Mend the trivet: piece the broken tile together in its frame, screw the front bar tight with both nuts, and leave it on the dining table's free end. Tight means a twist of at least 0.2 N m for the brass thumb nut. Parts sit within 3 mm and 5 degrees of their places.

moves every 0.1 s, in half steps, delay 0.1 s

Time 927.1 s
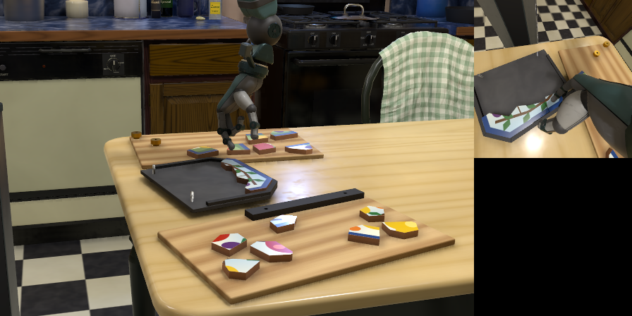C517 R510592578522580445434554552031t515516625i515578625m506544574e490454575

R519500439503584470500
R521500437505584471500
R521498437507586473500
R519498437509588475500
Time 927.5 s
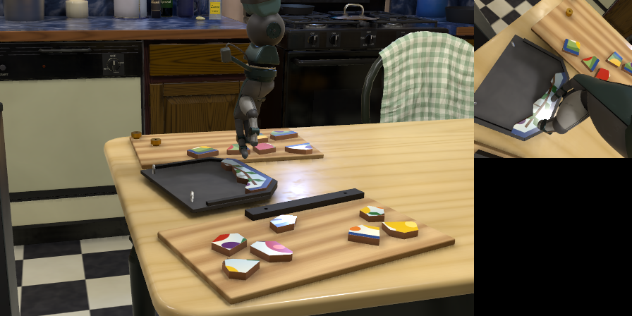C517 R514592564502579439490561578031t515515625i515579625m506544574e495449563

R519498435511588475500
R519498433513588474500
R518498431515588474500
R518498430517586476500
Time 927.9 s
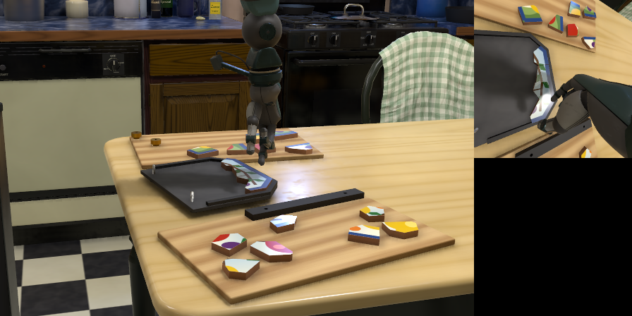C517 R517592551480585452551551569031t515515625i515579625m506544574e498445549

R516498430519586476500
R514498428521586473500
R514498426523584473500
R512498426525582473500
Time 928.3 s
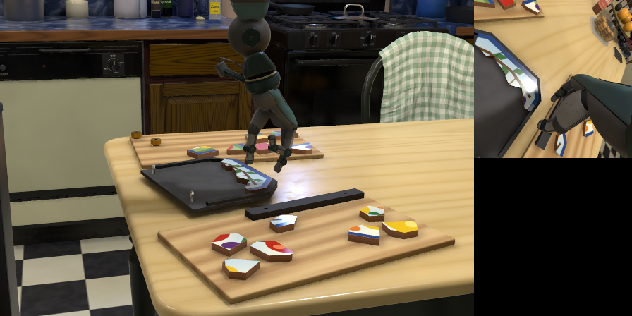C517 R520592538475595481592529527031t515515625i515579625m506544574e500445534

R510498426527582471500
R508500427529580469500
R506502427531576468500
R506506429530574466500
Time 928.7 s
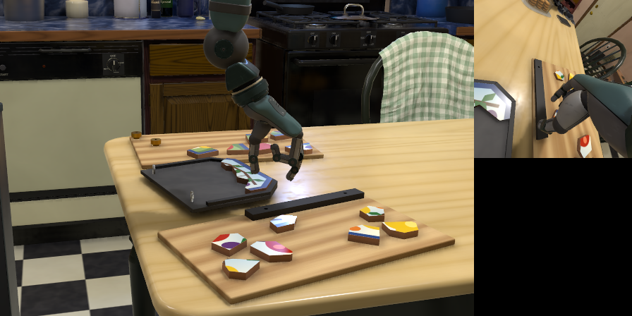C517 R523592524494599512596509473031t515515625i515579625m506544574e500450520

R504512431532570466500
R501524439534566464500
R500536450532558464500
R498536464525542471500
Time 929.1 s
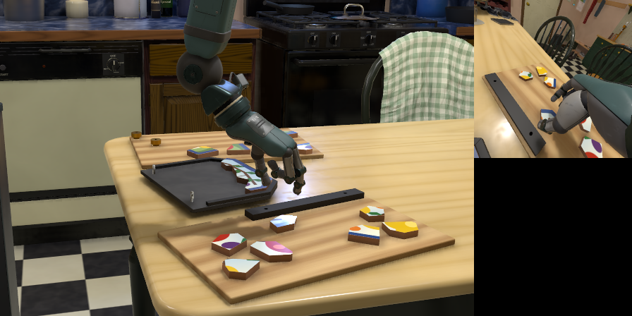C517 R525595512530591530571500430031t515515625i515579625m506544574e498464510

R498528478516526480500
R497516490509512491500
R498506496504504498500
hold
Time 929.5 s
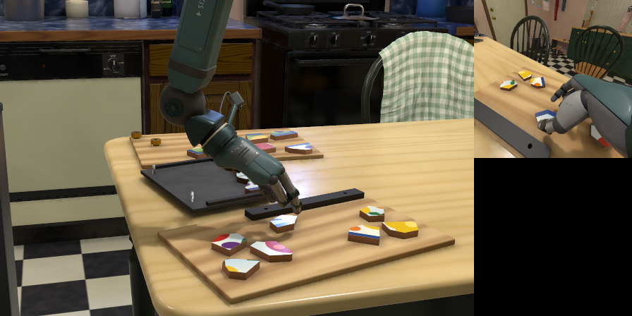C517 R526599508546582533559500419031t515515625i515579625m506544574e497471508

hold
hold
R500502500500500500500
R500506500
R500518500500500498500
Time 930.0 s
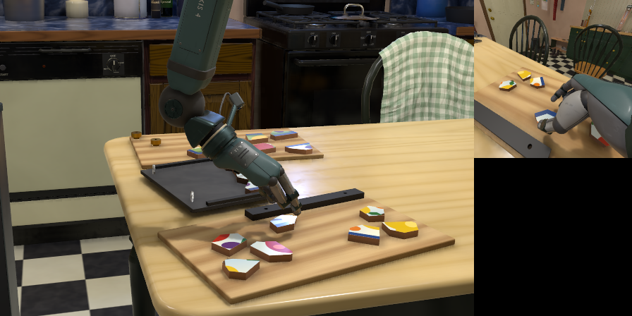C517 R526600508546582533558500419031t515515625i515579625m506544574e497472508

R500526500500502498500
R500530500
R500528500t500501500i500499500
R498520500500500500500t500506499i500495499m500500499
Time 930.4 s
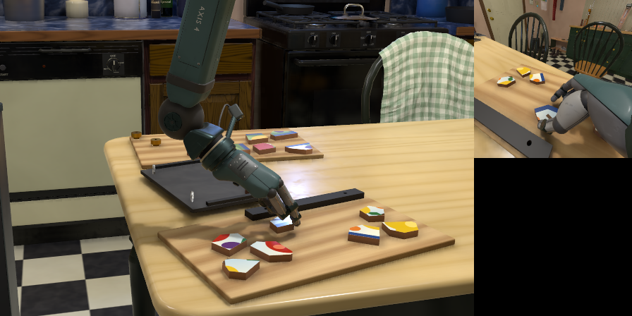C517 R526606508547582533558500419031t515516625i515578625m506544574e496478508

R500512500t500501500i500499500m500500501
Ri500499500m500500501
Ri500501500
Rt499505500i500495500
hold
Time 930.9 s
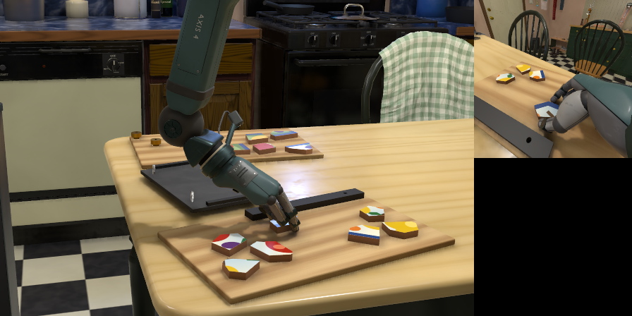C517 R526607508547582533558500419027t516518625i515576625m506544575e495479508

R500500498
Rt500505500i500496500
Rt500505500i500496500
Rt499501500i500499500
